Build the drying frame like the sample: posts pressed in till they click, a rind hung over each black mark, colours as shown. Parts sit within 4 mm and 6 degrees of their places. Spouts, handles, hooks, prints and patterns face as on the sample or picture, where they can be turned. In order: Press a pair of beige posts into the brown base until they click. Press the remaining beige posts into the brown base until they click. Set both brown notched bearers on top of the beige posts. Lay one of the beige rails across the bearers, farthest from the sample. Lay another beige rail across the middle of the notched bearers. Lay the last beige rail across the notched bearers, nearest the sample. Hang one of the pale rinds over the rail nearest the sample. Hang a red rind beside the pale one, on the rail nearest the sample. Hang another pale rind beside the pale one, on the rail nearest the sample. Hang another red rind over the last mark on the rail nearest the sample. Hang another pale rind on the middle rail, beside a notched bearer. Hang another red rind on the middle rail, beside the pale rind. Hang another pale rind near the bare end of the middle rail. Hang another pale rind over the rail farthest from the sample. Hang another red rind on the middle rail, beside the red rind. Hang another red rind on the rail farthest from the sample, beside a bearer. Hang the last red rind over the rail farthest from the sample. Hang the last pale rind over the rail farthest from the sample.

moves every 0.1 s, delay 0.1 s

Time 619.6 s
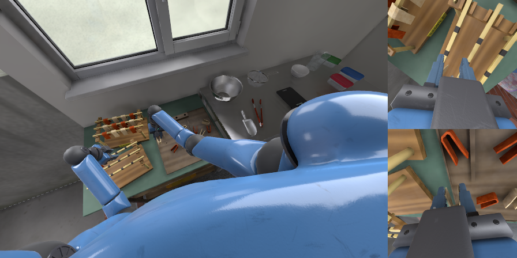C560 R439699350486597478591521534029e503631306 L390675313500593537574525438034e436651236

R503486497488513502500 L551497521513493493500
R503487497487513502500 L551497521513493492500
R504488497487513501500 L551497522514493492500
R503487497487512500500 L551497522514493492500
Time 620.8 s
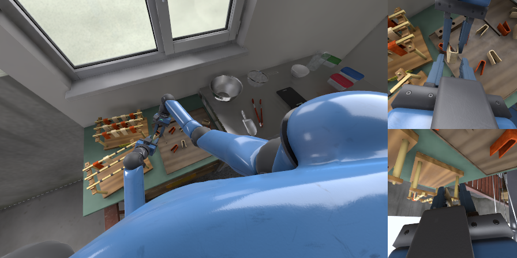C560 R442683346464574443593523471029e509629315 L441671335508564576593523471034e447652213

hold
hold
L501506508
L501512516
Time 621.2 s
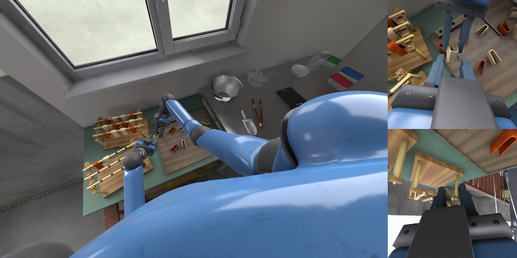C560 R442683346464573442593522471029e509629316 L441672335508564576593523471034e447652213

L502514517
L502512514
L501507508
hold
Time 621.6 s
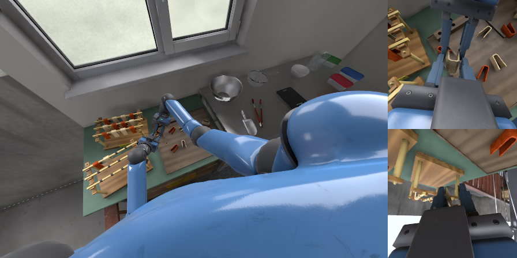C560 R442683346464573442593522471029e510629316 L442677342508565576593523471034e446652218

hold
L500499499500500500486
L500500500
hold
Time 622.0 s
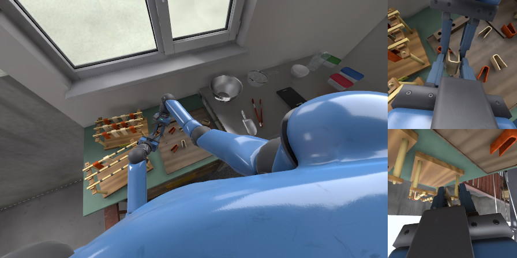C560 R442683346464573442593522471029e509629316 L442677342508564576593523471034e446652219

hold
hold
hold
R500500499500500500514
hold
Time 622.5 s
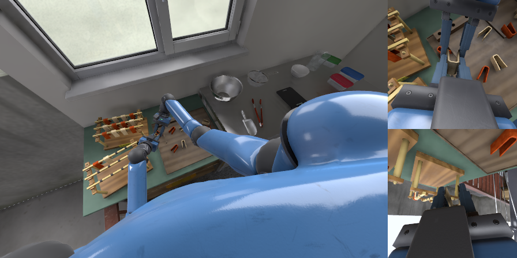C560 R442683346464573442593522471029e509629316 L442677342508564576593523471023e446652219

hold
hold
R501500501 L500499499
R501504505 L500495494
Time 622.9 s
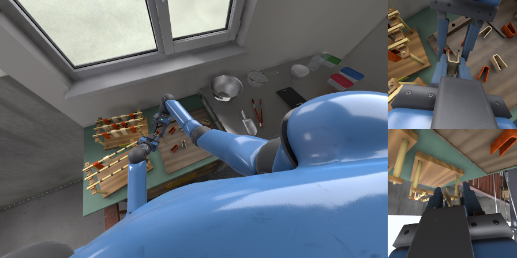C560 R442683346464573442593522471043e509629316 L442677342508564576593523471023e446652219

R504508510502499499500 L498491489499500501500
R519511516507497498500 L489490487495502505500
R535513519513496496500 L479491486490505509500
R546513520515496496500 L471490485488507511500
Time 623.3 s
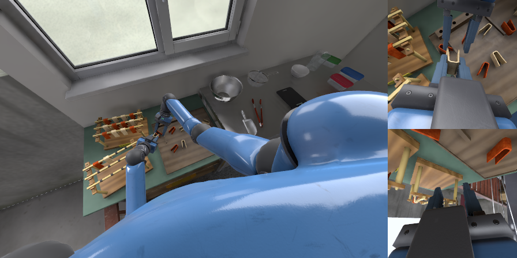C560 R446686351466576445594522474043e510627318 L440674338507567574592525469023e447652217

R551512520514495496500 L466490484487508512500
R553511519512495495500 L461492483486508512500
R553510518511495495500 L458492483486508511500
R552510518511495495500 L456494482486508511500
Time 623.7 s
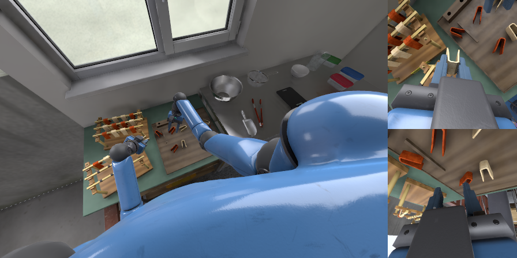C560 R467691359475588460597521485043e520635313 L425670331502581559582533453023e445652225

R552510518511496495500 L456495482486508511500
R553509518511496495500 L456497483486509510500
R553509518511495495500 L457500483486509509500
R553510519511495494500 L458502482485509509500
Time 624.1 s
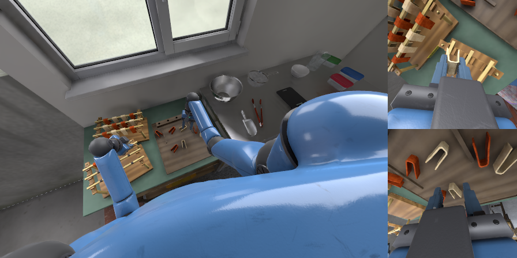C560 R491695367483595474599516494043e529640308 L406668323495591542570533436023e441652235

R552510519511495494500 L461504483485509508500
R552509519511495494500 L467505485487508506500
R551509519511495493500 L474505489490506505500
R543508516510495494500 L486503494495503503500
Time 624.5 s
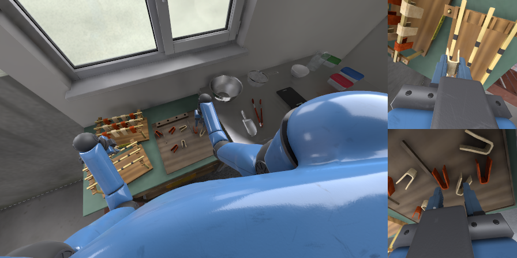C560 R514700376493599489600508504043e536643304 L390670316489597523557525422023e434650242

R533506512508496495500
R518503507 L500500499
hold
L500500500
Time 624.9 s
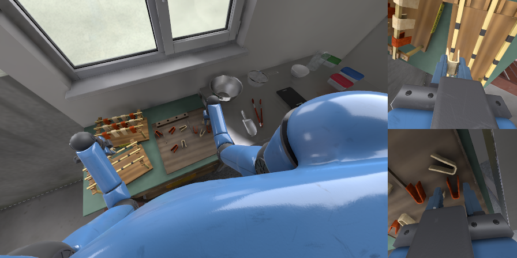C560 R528703381500600500600500510043e540645302 L386671314487597519554523419023e433649244

hold
hold
hold
L498511503495500497500
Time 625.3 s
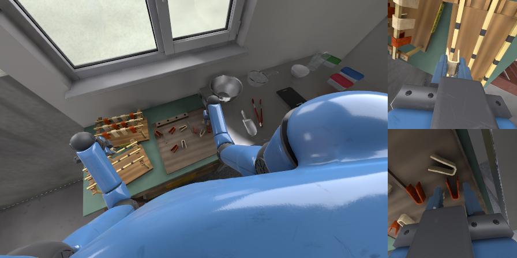C560 R528703381500600500600500510043e540645302 L386671314487597519554523419023e433649243

R501502500 L496523507490500494500
R500513501 L496530507488500493500
R499524501 L497531504489500494500
R499527500500499500500 L498526502493500495500
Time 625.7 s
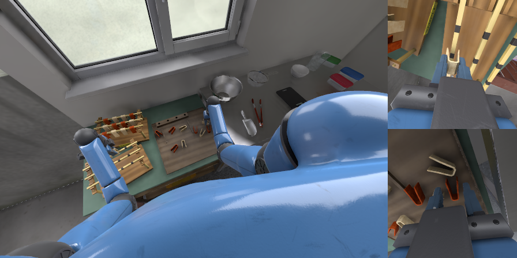C560 R528705382500600500600500510043e540645303 L385679317494600507555509417023e429647250

R500523500 L499518500496500497500
R500513499 L500509499
L501502499
hold
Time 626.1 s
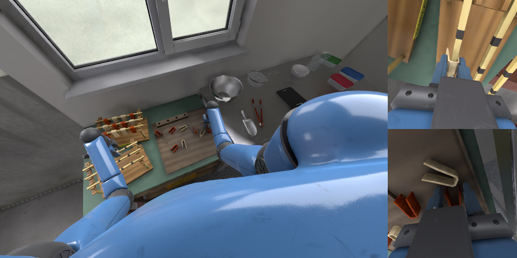C560 R528715381500600500599500510043e540644303 L384688317499600499555500417023e427646252

R500500500500500500484 L500500500500500500512
hold
hold
hold
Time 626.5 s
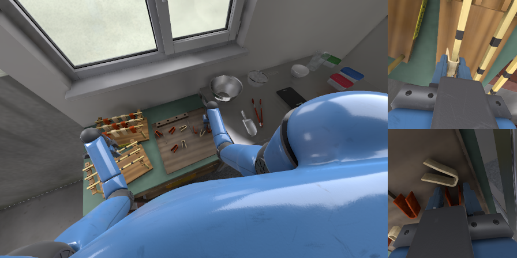C560 R528715381500600500599500510043e540644303 L384688317499600499555500417023e428646252

hold
hold
R500497500 L500498500
R500485500 L500487500503499502500
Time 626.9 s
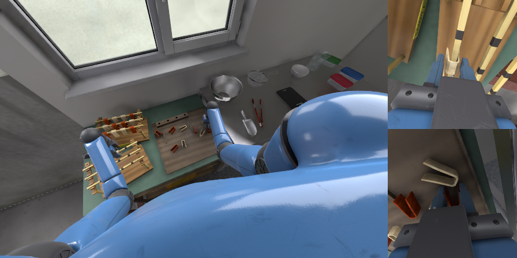C560 R528715381500600500599500510029e540644303 L384688317499600499555500417035e428646252

R498473499500501501500 L503476502507499503500
R487474494495504504500 L514478506510497499500
R474481489490508507500 L525485510513494495500
R463484487489510508500 L533490515514493493500
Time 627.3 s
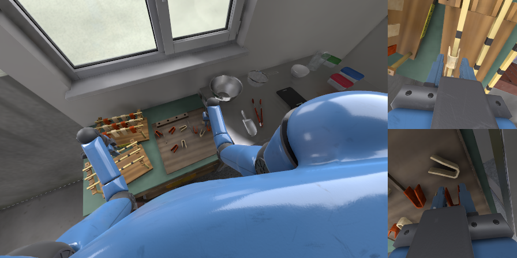C560 R526706380497600497600503508029e539644303 L387681318498600509558508419035e429647250

R457485485488510508500 L540492518514493492500
R454486483488509507500 L545493519514493491500
R452485482488509507500 L547493519513494491500
R451485481488509507500 L548493518513494491500
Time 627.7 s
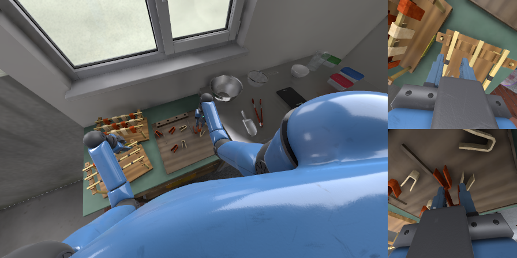C560 R508699374485597482599514492029e535642307 L404677326507595530567517428035e436650243

R452485482488509506500 L549493518514494490500
R452485482487508506500 L549493519514494490500
R451485482487508506500 L548493519513494490500
R451485483487508505500 L547492519513494489500
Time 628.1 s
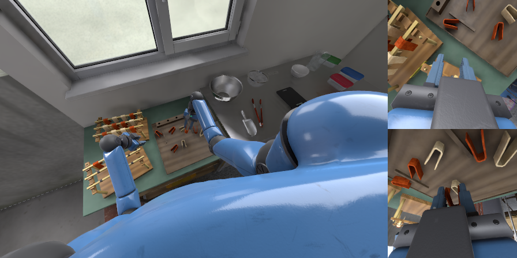C560 R486693366473590467595520475029e529639310 L425674334516586549576521439035e442652235

R452485483487508505500 L544492517512495489500
R452484483486508505500 L537492514511496490500
R453483483486508505500 L527494510508497493500
R460486486488506504500 L514497506505498496500
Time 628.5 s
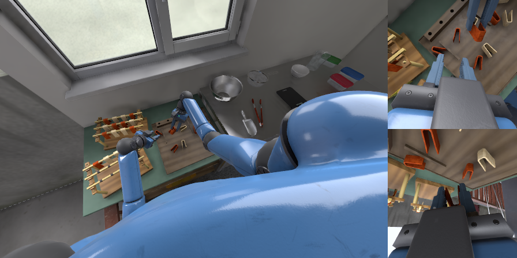C560 R465686358462580453590519460029e522635314 L444670341524573565584518449035e445652229

R470490489491505503500
R484494495495503502500
hold
R500499500
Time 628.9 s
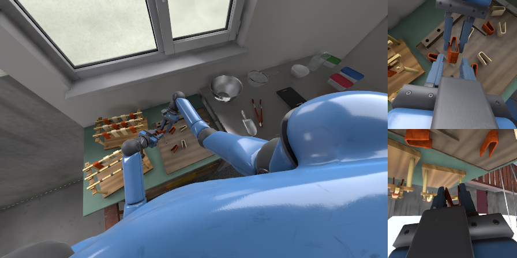C560 R452682353455571446586517451029e517632316 L448670343525569568586517451035e445652227

hold
L501500501
L503506507
L505513512501500500500
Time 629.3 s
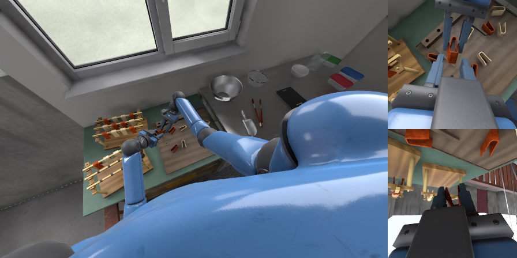C560 R451682353455571446586517451029e517632316 L448670343525569568586517451035e445652227

L506515514501499499500
L505513512
L503507507
L501502502
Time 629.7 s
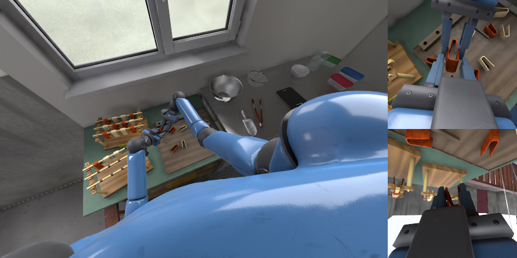C560 R452682353455571446586517451029e517632316 L450676349525568569586517452035e445652230

hold
L500500499501500500486
hold
L500500500500500500500
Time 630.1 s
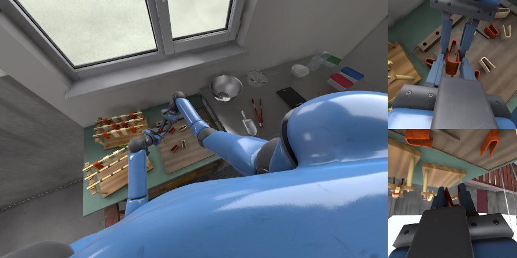C560 R452682353455571446586517451029e517632316 L450676349525567569586517452035e445652231

hold
hold
hold
R500500500500500500514
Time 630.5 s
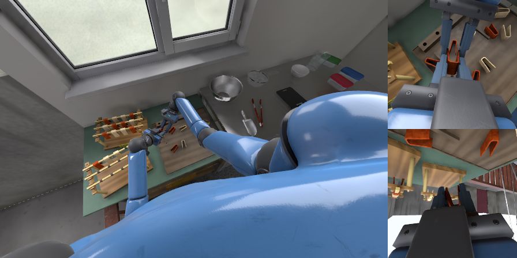C560 R452682353455571446586517451029e517632316 L450676349525567569586517452023e445652230

hold
hold
hold
R501499501 L500499499
R504499505 L498495495
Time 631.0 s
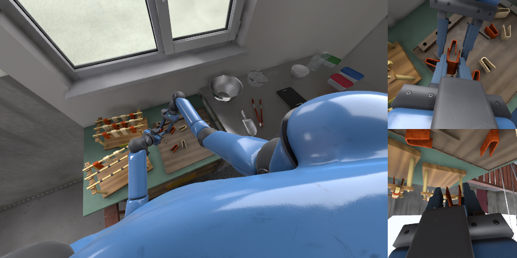C560 R452682353455571446586517451043e517632316 L450676349525567569586517452023e445652231

R508500511501500500500 L495491490499500501500
R518504513505500496500 L488491487496502506500
R529509512510500491500 L480493486492503510500
R538513511512500490500 L472494485490504512500
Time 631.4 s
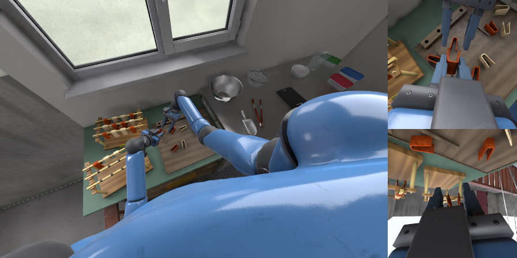C560 R456682358457574448586517452043e518631317 L448674346523570567585519451023e445652229

R543515511513500490500 L467494484490505513500
R546516510512500490500 L464494484489505513500
R547516510512500490500 L461494483489505513500
R548516510512500490500 L460495483488505512500
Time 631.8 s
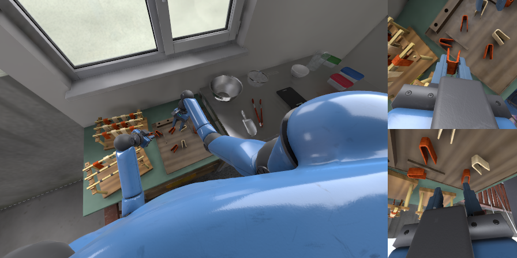C560 R474689362469588463588512454043e525638311 L434671339513583554577526442023e443652234

R548515509511500490500 L460495483488506512500
R547515509511500490500 L460496483488506512500
R547515510512500490500 L460498482488506511500
R547515511512500489500 L461500483488506511500
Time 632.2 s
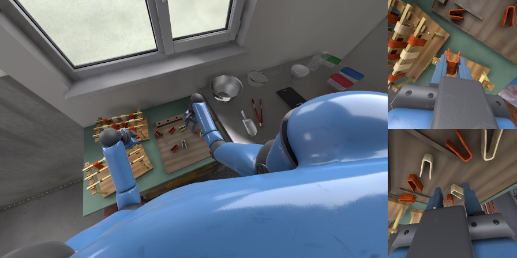C560 R495695367482596479589507456043e532643303 L416669331501592539566528431023e440651241

R546514511512499489500 L463503483488506511500
R539511509511499491500 L470505486489505509500
R529508506508500493500 L478505490492503507500
R515504504 L488503494495502504500
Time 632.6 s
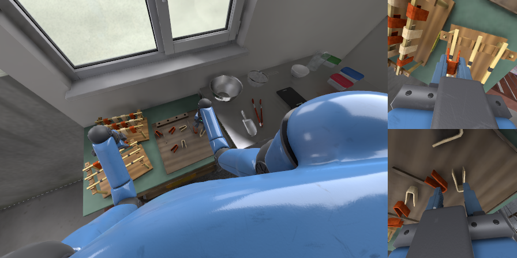C560 R515701371497600497590501457043e537647296 L401670324490597523556524421023e436649246

L496501498
R500500500501500500500
hold
hold
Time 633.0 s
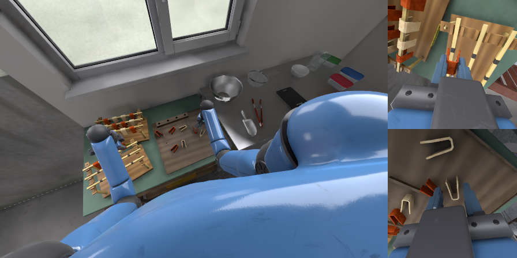C560 R519702372500600500590500457043e538647294 L398671323487597519554523419023e435649247

L498513503498500498500
R500502500 L496527507495500496500
R499513501 L496531506493499495500
R499524501 L498530504492499495500
